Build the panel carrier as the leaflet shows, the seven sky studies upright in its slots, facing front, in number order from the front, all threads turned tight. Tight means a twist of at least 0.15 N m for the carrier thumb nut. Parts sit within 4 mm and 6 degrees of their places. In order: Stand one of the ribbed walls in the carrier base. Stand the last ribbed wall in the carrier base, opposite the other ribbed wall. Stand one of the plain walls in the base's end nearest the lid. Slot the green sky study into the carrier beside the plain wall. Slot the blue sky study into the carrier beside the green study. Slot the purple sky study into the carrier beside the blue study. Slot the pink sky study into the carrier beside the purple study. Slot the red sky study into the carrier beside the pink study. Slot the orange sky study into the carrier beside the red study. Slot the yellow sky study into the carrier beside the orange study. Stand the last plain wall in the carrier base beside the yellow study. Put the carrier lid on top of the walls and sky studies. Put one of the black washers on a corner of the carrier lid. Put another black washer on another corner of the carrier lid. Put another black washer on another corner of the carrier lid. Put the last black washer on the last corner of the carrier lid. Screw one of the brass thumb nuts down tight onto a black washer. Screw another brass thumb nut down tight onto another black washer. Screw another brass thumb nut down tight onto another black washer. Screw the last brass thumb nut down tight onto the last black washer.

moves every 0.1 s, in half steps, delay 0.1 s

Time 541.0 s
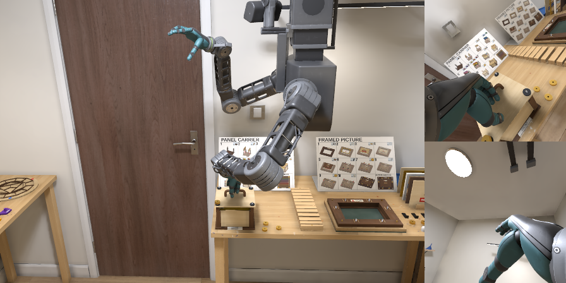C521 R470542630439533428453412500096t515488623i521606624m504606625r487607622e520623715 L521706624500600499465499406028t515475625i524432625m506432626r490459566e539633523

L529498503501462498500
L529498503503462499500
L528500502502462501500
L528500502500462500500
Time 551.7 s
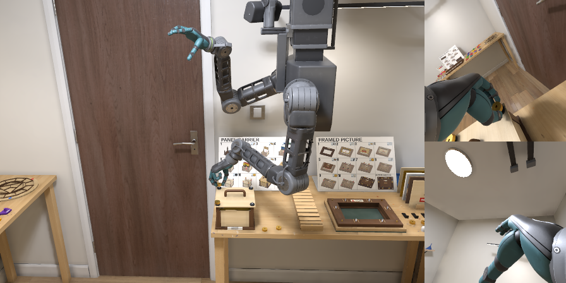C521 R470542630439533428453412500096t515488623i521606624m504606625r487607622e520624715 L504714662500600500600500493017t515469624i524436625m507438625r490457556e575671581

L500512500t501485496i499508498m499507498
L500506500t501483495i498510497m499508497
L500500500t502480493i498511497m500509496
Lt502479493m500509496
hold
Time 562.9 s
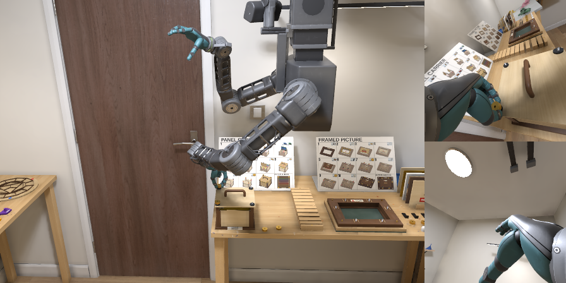C521 R469542630439533428453412500096t515488623i521606624m504606625r487607622e520624715 L503715661500600500409500459016t515467623i524438625m506435624r490457556e519644576

L503502507500616500500
L504500505498584499500t500481493i498508497
L504500505498538499500
hold
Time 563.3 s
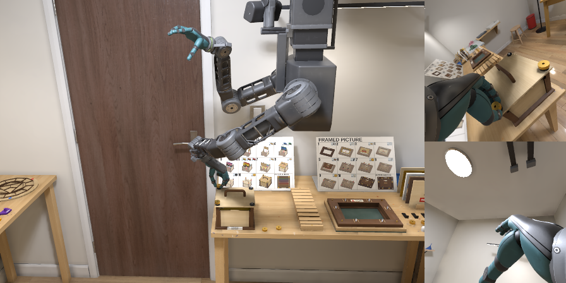C521 R469542630439533428453412500096t515488623i521606624m504606625r487607622e520624715 L502715661500600500403500525016t516467624i524439625m506436624r490457556e517637598

hold
L505500503500500500500t500487496i499505498m500505498
L505500503500492500500t500497500i500501500m500501500
L505500503500454500500t500502500i500499500m500498500
L506500502503412499500t500503500i500496500m500496500
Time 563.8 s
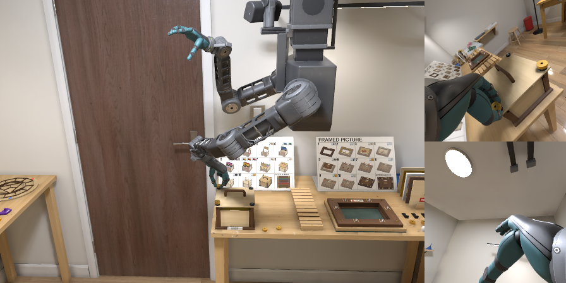C521 R470542630439533428453412500096t515488623i521606624m504606625r487607622e520623715 L503715661500600499402500520017t516469624i525438625m506435624r490457556e517638595

L504500501503390499500e510536391
L503500499503386499500m500499500
L503500499503386499500m500502500
L504500498503386499500
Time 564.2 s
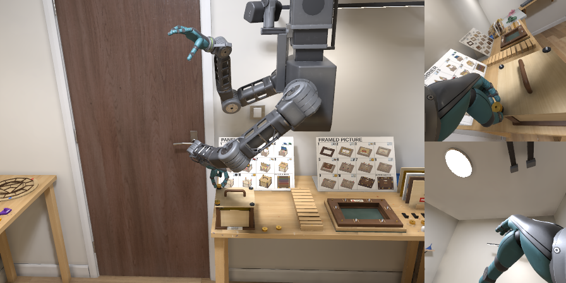C521 R470542630439533428453412500096t515488623i521606624m504606625r487607622e520624715 L503715661500600500417499444024t515472624i524434625m506432624r490457556e521646572

L503500499503388499500
L502500501503392499500e565536428
L502500501503396499500t500501500i500499500m500499500r500501503e577544450
L503500502502398501500t500502500i500498500r500502504
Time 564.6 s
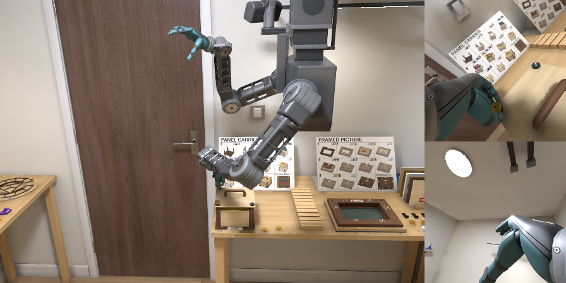C521 R470542630439533428453412500096t515488623i521606624m504606625r487607622e520623715 L504715661500600499473499404023t516471624i524434625m506434624r490457556e530651559

L502500501502398501500
L501500503502398501500
L501500503502396501500r500500502
L499500504501394503500
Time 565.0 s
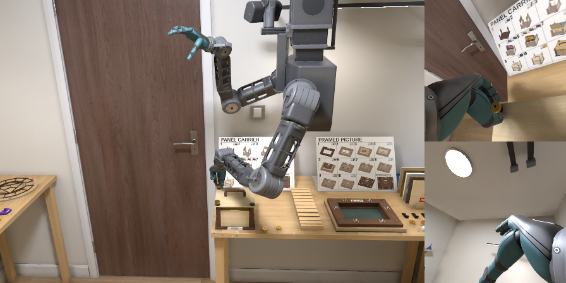C521 R470542630439533428453412500096t515488623i521606624m504606625r487607622e520624715 L504715661501600500545499411026t515473624i524433625m506433624r490459559e548662557

L501500503499390502500t500496501i499503501m501498501r500501506e599540586
L501498503499388502500
L499498502499404502500i499504500e562516597
L501500503497446501500t500493498i500504499m500505499
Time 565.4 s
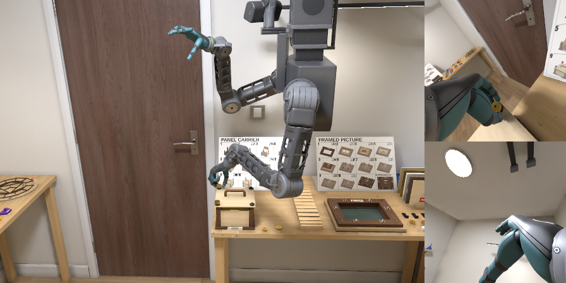C521 R470542630439533428453412500096t515488623i521606624m504606625r487607622e520623715 L504715662501600501595499470023t515471625i524434626m506431625r490460565e569670573

L500500500496500502500t501481494i499510497m499511497r500499498
L499502497496558502500t502475490i498513496m499514495r500500497
L499502497499596502500t501482493i498509497m500510497r500500497e433482407
L499502497500612500500t501482493i498509497m500510496r500500497
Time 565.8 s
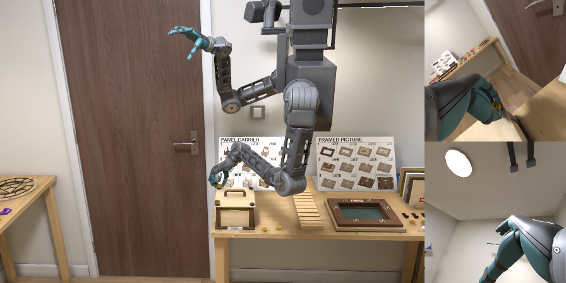C521 R470542630439533428453412499096t515488623i521606624m504606625r487607622e520624715 L504715662500600500597500475016t516466624i524438625m506434625r490460564e570671575

L499502497500614500500t500480492i499510496m500510496r500500497
L499500497500610500500r500500497
L498500499500606500500t499479492i499510497r500499497
L497502501500604500500r500499497
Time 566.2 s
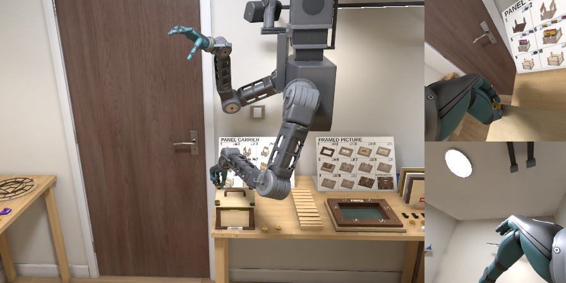C521 R470542630439533428453412500096t515488623i521606624m504606625r487607622e520624715 L504716661500600500549500413015t517466624i524438624m506435624r490460560e549662557

L497502501501602498500
L497502501499602497500t499480492i498508497m500509497r500499498e425456536
L499502502498604499500t498481493
L498502503500608500500
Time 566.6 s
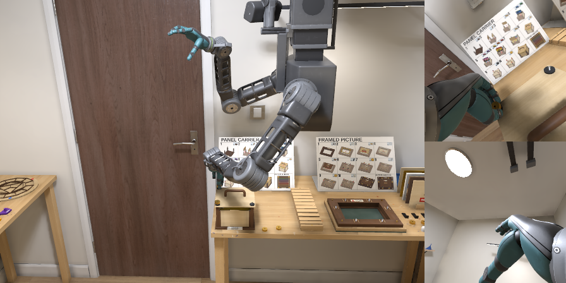C521 R470542630439533428453412500096t515488623i521606624m504606625r487607622e520624715 L504716661500600499478499402015t517466624i524439625m506435624r490459557e530651558

L499502504500612500500t498483494i499508498m500508498r500499499
L499502504500616500500t498482493m500508497
L501502506498616499500
L501502506498616499500t497482493
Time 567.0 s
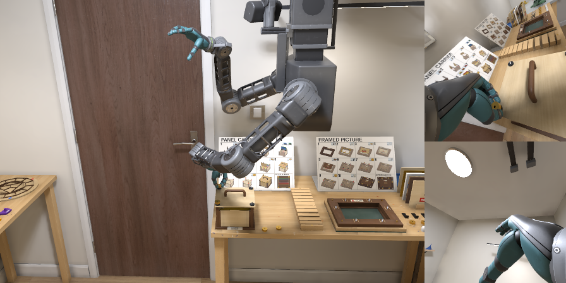C521 R469542630439533428453412500096t515488623i521606624m504606625r487607622e520624715 L503715661499600500415499447015t517467624i523438625m506435625r490457556e520644576

L503502507498616499500t497483494i499507498m500507498
L503500507498588499500
L503500507498544499500
hold
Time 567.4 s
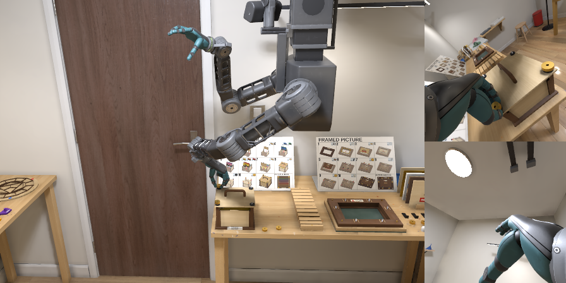C521 R469542630439533428453412500096t515488623i521606624m504606625r487607622e520624715 L503715661500600500402500520015t517467624i524439625m506435625r490457556e517638597

Lt496484495i499506498m500506498
Lt497486495i499505498
Lt498493498i499503499m500503499
L506500506502498501500t501500500i500499500m500499500
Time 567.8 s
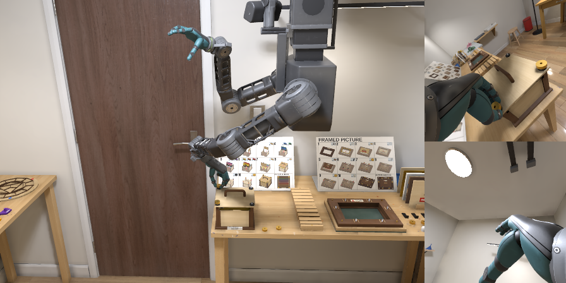C521 R470542630439533428453412500096t515488623i521606624m504606625r487607622e520623715 L502715661500600500403500525016t516467624i524439625m506435625r490457556e517637599

L506498506502470501500t501502500i500498500m500498500
L507500504503426499500t500503500i500496500m500496500e497520433
L504500501501398498500
L502500497501388498500m500501500
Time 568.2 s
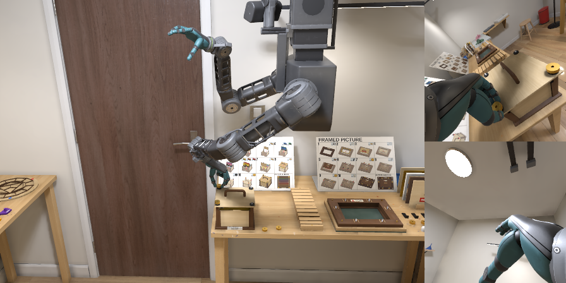C521 R470542630439533428453412500096t515488623i521606624m504606625r487607622e520624715 L503715662500600500400500491024t517472624i524435625m506432625r490457556e517641587

L504500498503386499500m500502500
L503500499503386499500
L502500501503388499500t500499499
L503500502503390499500
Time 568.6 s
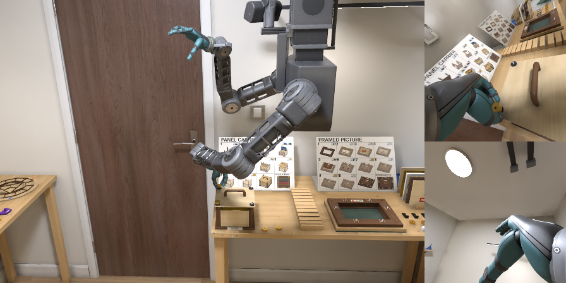C521 R470542630439533428453412500096t515488623i521606624m504606625r487607622e520623715 L504715661500600499439499420024t516472624i524434625m506433625r490457556e525648565

L504500501503392499500e571542437
L502500501503396499500
L503500502502400501500e589552483
L501498503502400501500
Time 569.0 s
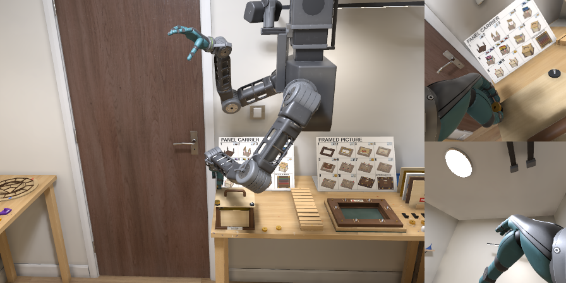C521 R470542630439533428453412500096t515488623i521606624m504606625r487607622e520624715 L504716661501600499503499400023t516471623i524434625m506433625r490457556e536655556

L502500504502396501500t499502501i500498500m500499500r500502504
L501500503501392503500t499503501r500503506
L499500502499390502500t499499501i500503501r500502510e601544575
L499500502499388502500t499496500i500503500m500499500e584532590
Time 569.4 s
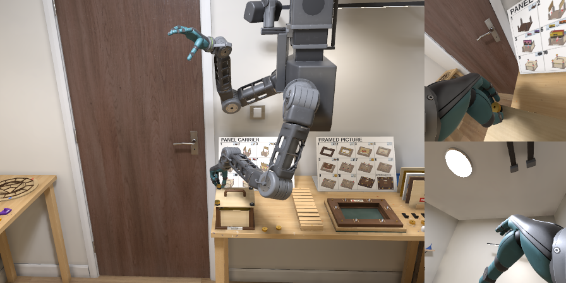C521 R470542630439533428453412499096t515488623i521606624m504606625r487607622e520623715 L505715662501600501570500429026t516473624i524433625m506432625r490459559e557666561

L499498502499392502500i500504500
L501500503499428502500t500492498i499504499m500504499r500500501
L502500501496476502500t502478492i498510497m500512496r500500497
L499502497496536502500t504466483i497517493m500519492
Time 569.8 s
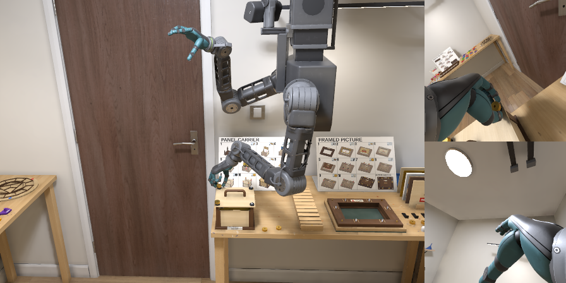C521 R470542630439533428453412499096t515488623i521606624m504606625r487607622e520624715 L504715663501600502600500492018t515468624i524437625m506432625r490460566e572671579

L499502497497584501500t504466483i498518493m499519492r500500497e443486416
L499500494499608502500r500500497
L499500497500614500500t502469485
L498502499500612500500t500471486i497514494m501515494r500500497
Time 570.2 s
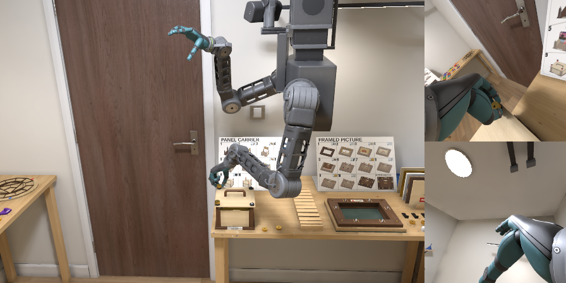C521 R470542630439533428453412500096t515488623i521606624m504606625r487607622e520623715 L505716662500600500584500446013t518465623i525439624m505435624r490460562e562668566

L496500499500608500500t498477490i497507497m502513495r500499497
L496500499500604500500t496481492i498504498m502511496
L494500501500602500500t495484494i498503500m501510497r500499497
L494500501500602500500t494487495i499502500m501508497
